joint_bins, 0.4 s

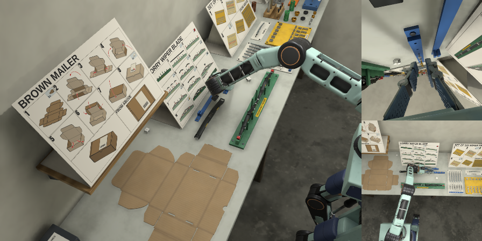R joints 18 71 20 66 -91 72 -50, 659 -318 899, 6 -86 -51, 100 8 -1, 21. Torso joints 401. Base. Camera 257 858 1926, 35 -58 -73, -89 -45 -7

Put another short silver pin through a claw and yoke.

127 130 126 130 125 125 133 28 128 128 128 128
